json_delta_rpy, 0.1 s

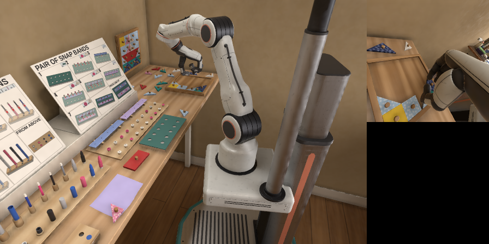R 300 -542 84, -5 -3 -100, -91 -42 5, 4, tips 24 48 154, 26 86 157, 9 62 105, -14 57 94, -30 56 84. Base. Camera 180 817 640, 10 -84 -54, -99 -12 0

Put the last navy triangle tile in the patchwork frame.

{"arm": {"position": {"x": 0.3, "y": -1.1, "z": -0.7}}, "base": {"forward": -1.6, "left": -22.7, "turn_left": 0.0}}
